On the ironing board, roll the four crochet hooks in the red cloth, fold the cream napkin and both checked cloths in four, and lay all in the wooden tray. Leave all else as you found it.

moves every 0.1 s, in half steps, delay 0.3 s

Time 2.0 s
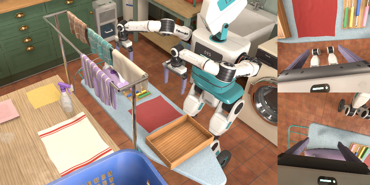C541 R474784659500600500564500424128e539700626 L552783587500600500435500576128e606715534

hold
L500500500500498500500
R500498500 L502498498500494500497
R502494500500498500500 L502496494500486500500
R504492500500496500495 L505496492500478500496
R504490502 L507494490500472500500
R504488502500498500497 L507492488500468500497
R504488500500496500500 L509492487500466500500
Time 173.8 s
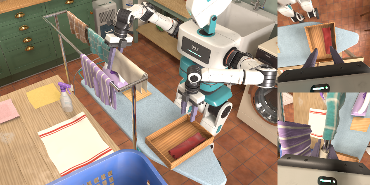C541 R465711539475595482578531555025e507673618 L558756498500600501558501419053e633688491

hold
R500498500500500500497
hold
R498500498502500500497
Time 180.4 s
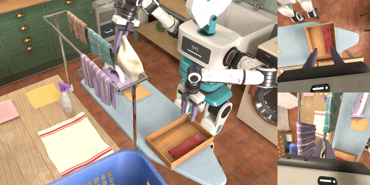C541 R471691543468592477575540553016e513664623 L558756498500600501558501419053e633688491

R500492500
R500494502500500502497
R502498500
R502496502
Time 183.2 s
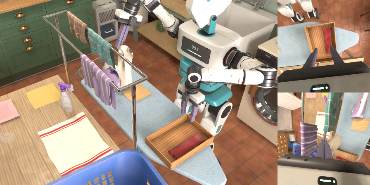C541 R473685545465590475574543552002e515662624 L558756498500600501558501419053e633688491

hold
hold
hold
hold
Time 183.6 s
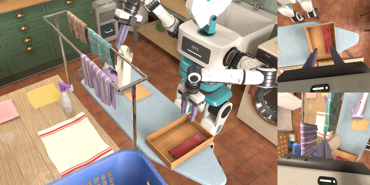C541 R473685545465590475574543552002e515662624 L558756498500600501558501419053e633688491

hold
hold
hold
hold
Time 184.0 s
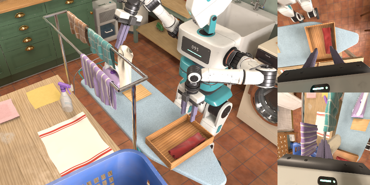C541 R473685545465590475574543552002e515662624 L558756498500600501558501419053e633688491

hold
hold
hold
hold
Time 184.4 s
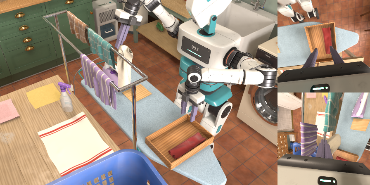C541 R473685545465590475574543552002e515662624 L558756498500600501558501419053e633688491

hold
hold
hold
hold
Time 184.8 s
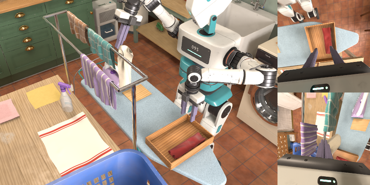C541 R473685545465590475574543552002e515662624 L558756498500600501558501419053e633688491

R502498502498500500497 L500500500500498500500
R504498504 L502498502500494500500
R510496507 L504492504500486500500
R514494507500498500504 L506490504498480500500
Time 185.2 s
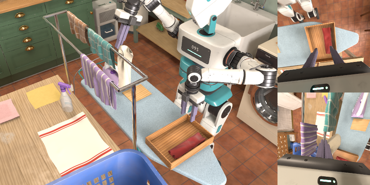C541 R473685545465590475574543552002e515662624 L558756498500600501558501419053e633688491

R515494509498498498500 L506488504498478500500
R517494511 L506486504500476500500
R517494511498498498500 L504484506500474500500
R519498509498498500500 L504482506500472500500
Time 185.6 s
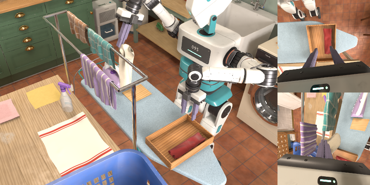C541 R475684546465590474573544552002e515660627 L559754498500600500567500426053e634688492

R519500509496498498500 L504482506502472500500
R519500509 L502480506504474500500
R519502509496498498500 L501478508506476502500
R522506508496496498500 L499476508508476503503
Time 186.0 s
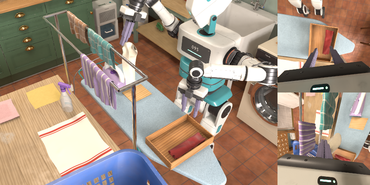C541 R479683549466590472573544552002e514659632 L560750500500600501581501442053e635686492

R522508508496496496500 L499474508508474503500
R522508506496498496500 L497472508508474501500
R522510506496498496500 L497472510508474501500e503486508
R522514506 L497474510508474503504e505486508
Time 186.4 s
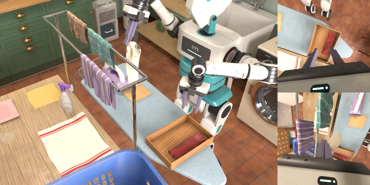C541 R483684550468589469573544552002e513658638 L560746501498600505590504456053e636685493

R522514504496498498500 L497472510508476503500
R522514504496498498500 L495472510508476503500
R520516505496496496500 L493472512508474503500
R520518505496496496500 L493474512506474500500
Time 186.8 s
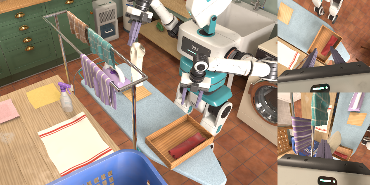C541 R489686552471589466573544552002e511658642 L560739504495599511597508478057e638682495

R520518503496498496500 L493476512508474501503
R520518503496498498500 L491476509508474503500
R518520501496498498500 L489478509510478507500
R516524503496498496500 L487478511509480511500
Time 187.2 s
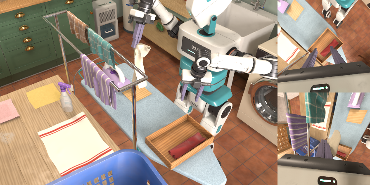C541 R493690553474589462573544552002e509659647 L558733506491599515600509498060e638680496

R516528503496496496500 L487478513509480515500
R516532503496496496500 L485480515511480517500
R516536501496498496500e491506517 L483480517511480515503
R514540501496498496500e491506517 L481480519511482515500
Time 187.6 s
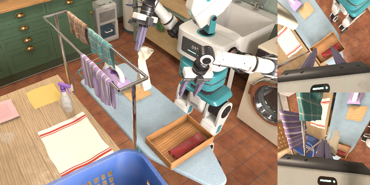C541 R497694553476588459573544552002e507660651 L556728508484597519598514515060e641680496

R514542501496496496500 L479480519511482515500
R512546503496496496500 L479482519511480515500
R512548501496498496500 L477482520509480515500
R512550501496498496500 L477482520509482517500
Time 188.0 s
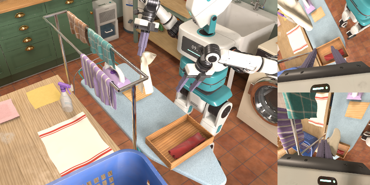C541 R500702554479587456574544552002e505662655 L552724512469592523592524531063e646681496

R512548501496498496500 L479484519509484515500
R510540501496498496500 L483486517509486513500
R506528500498498498500 L487490513505490508500
R502518500 L493496508504494504500
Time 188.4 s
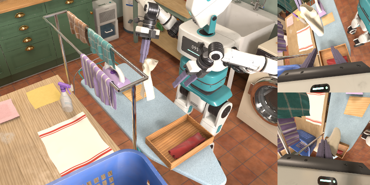C541 R503713554483587453574543552002e501666659 L547720516455586524583531546063e650682496

hold
R500502500 L500500500
hold
hold
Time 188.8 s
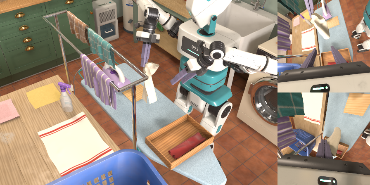C541 R505720554485586451574542552002e499668660 L544717519447581523577534555063e652683496

hold
hold
hold
hold
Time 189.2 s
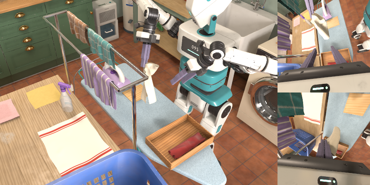C541 R505720554485586451574542552002e499668660 L544717519447581524577534554063e652683496

hold
hold
hold
hold
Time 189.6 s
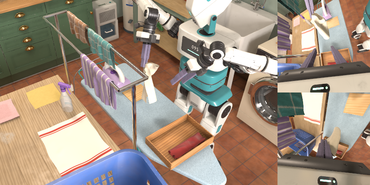C541 R505720554485586451574542552002e499668660 L544717519447582524577534554063e652683496

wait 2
L498496504
L493488510502500500500
L490480521504500498500
L486474529506500496495e479474511
L483470535508500497500e473470514
L481472539508502497493
L481476539508502495500
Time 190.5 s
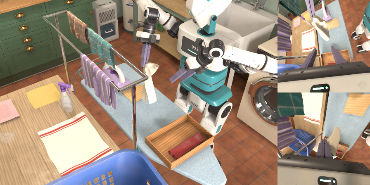C541 R505720554485586452574542552002e499668660 L543715521448581525577533555063e650681496

L479480537508500495500
L479484537508500497496
L481490537510502497493
L481492535510502497500
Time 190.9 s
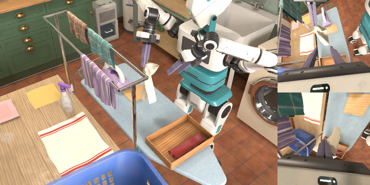C541 R505720554485586452574542552002e499668660 L539709530451582530579526556056e643675499

L480494533508500497497
L480496533508500495500
L480498533508502495500
L480504529506502498500
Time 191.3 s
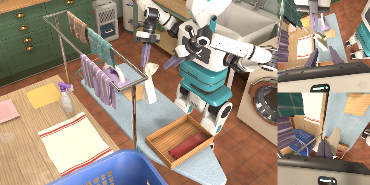C541 R505720554485586452574543552002e499668660 L535706538454581536580520557049e637673501

L480512529
L480522527
L480528525
L482532523
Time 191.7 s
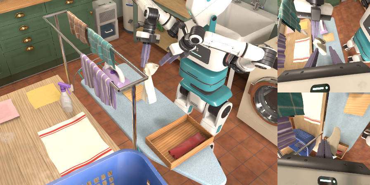C541 R504720554485586451574542552002e499668660 L530706545457580541581514557046e630671502

L487532517500500500497
L491522511
L493514508
hold
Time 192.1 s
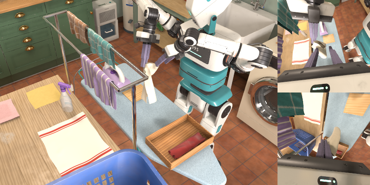C541 R504720554485586451574542552002e499668660 L526712550457580541581514557046e626671503

hold
hold
hold
hold
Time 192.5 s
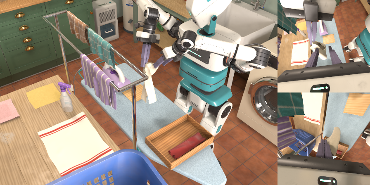C541 R505720554485586451574542552002e499668660 L524716552457580541581514557043e625671503

L498502502
L498504502
L496510504
L491514507500498500500
L489518509
L489520509
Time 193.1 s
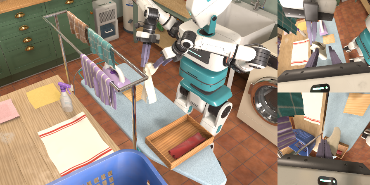C541 R505720554485586451574542552002e499668660 L524716552457580541581514557043e624671503

L489518509
L491514509
L494510506
L496506504
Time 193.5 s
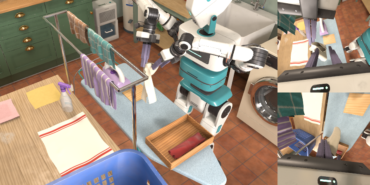C541 R505720554485586451574542552002e499668660 L522720554456580541580514558043e622671503

hold
hold
hold
hold
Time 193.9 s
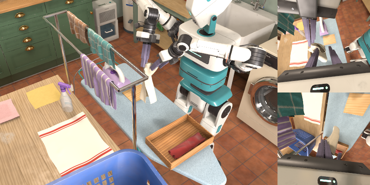C541 R505720554485586451574542552002e499668660 L520722556456580541580514558043e621672503

hold
hold
L500500500500500500493
hold
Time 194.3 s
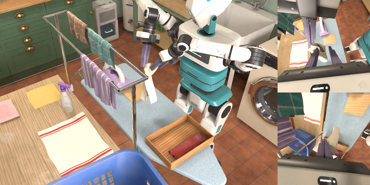C541 R505720554485586451574542552002e499668660 L520722556456580541580514558043e620672503

hold
L500500500500500500493
hold
L500500500500500500493
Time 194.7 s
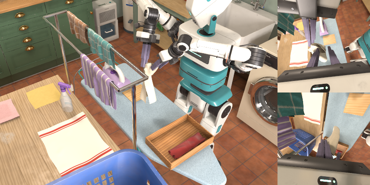C541 R505720554485586451574542552002e499668660 L520722556456580541580514558036e620672503

hold
L500500500500500500493
hold
L500500500500500500494
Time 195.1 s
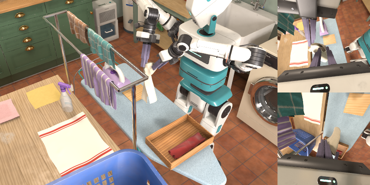C541 R505720554485586451574542552002e499668660 L520722556456580541580514558022e620672503

hold
L500500500500500500497
hold
L500500500500500500497
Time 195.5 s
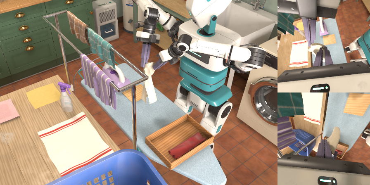C541 R505720554485586451574542552002e499668660 L520722556456580541580514558009e621672503

hold
hold
L500500500500500500504
hold
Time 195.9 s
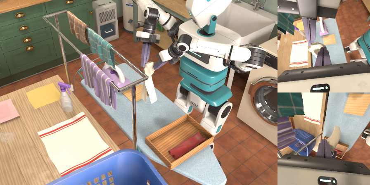C541 R505720554485586451574542552002e499668660 L520722556456580541580514558002e621672503

hold
hold
hold
hold
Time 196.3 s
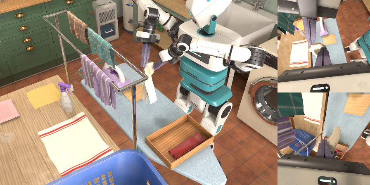C541 R505720554485586451574542552002e499668660 L520722555456580541580514558002e620672503

hold
L500500496498500500500
L501500492496500500500
L501498484494500502500
L500496478490500503500
L500496474488498505500
L498498472486498505500e513484511
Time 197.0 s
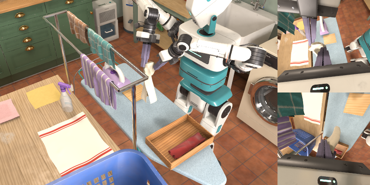C541 R505720554485586451574542552002e499668660 L520722555456581540580515558002e621671503

L496498472484498505500
L494496475484498505500
L494496477484498505500
L492498477484496503500
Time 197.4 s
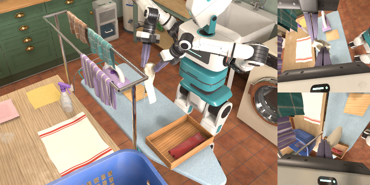C541 R505720554485586451574542552002e499668660 L520721548453583531579524556002e623669505

L492498477484494505500
L491498479484496505500
L491498481486496503500
L491498485488496503500
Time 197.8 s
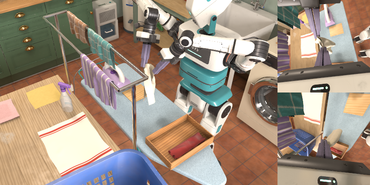C541 R505720554485586451574542552002e499668660 L519721544450584521577532555002e624666508

L493500489492498503500
L496500494494500502500
hold
hold
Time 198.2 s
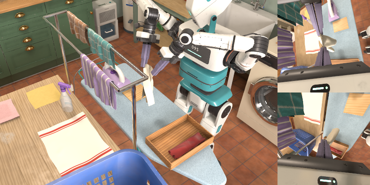C541 R505720554485586451574542552002e499668660 L517720540447584510574540553002e624663511

hold
hold
hold
hold
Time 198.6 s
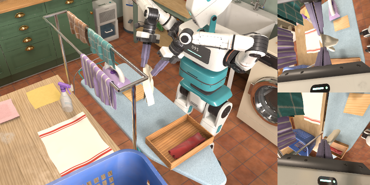C541 R505720554485586451574542552002e499668660 L516720539447584508574542552002e624662511

hold
hold
hold
hold
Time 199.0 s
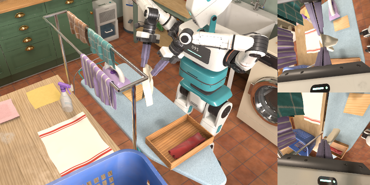C541 R505720554485586451574542552002e499668660 L516720539447584508574542552002e624662511

hold
hold
hold
hold
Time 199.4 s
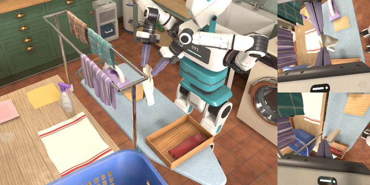C541 R505720554485586451574542552002e499668660 L516720539447584508574542552002e624662511

hold
hold
hold
hold
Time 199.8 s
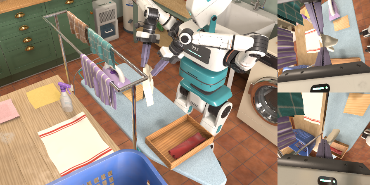C541 R505720554485586451574542552002e499668660 L516720539447584508574542552002e624662511

hold
hold
hold
hold
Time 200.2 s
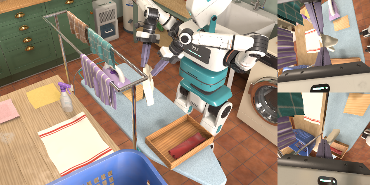C541 R505720554485586451574542552002e499668660 L516720539447584508574542552002e624662511

L500500500500500500528
hold
hold
hold
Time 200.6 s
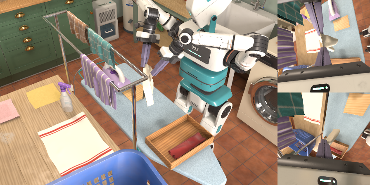C541 R505720554485586451574542552002e499668660 L516720539447584508574542552002e624662511

hold
hold
hold
hold
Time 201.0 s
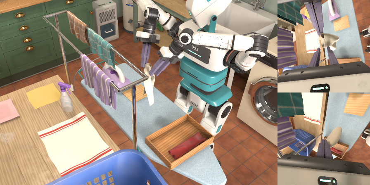C541 R505720554485586451574542552002e499668660 L516720539447584508574542552030e624662511

hold
hold
hold
hold
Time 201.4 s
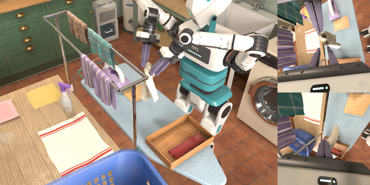C541 R505720554485586451574542552002e499668660 L516720539447584508574542552030e624662511

hold
hold
hold
hold
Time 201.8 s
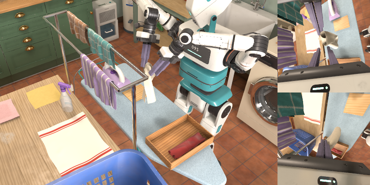C541 R505720554485586451574542552002e499668660 L516720539447584508574542552030e624662511

L504496498502500500500
L506490496504500500503
L513480493508502501500
L519472489512504501504
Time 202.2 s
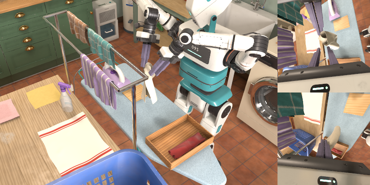C541 R505720554485586451574542552002e499668660 L516720539447584508574542552030e624662511

L523468486514504501500
R500500500500498500500 L523470484516504501500
R500500500502496504500 L521480487514504501500
R498500500501494508500 L519492487512504501500
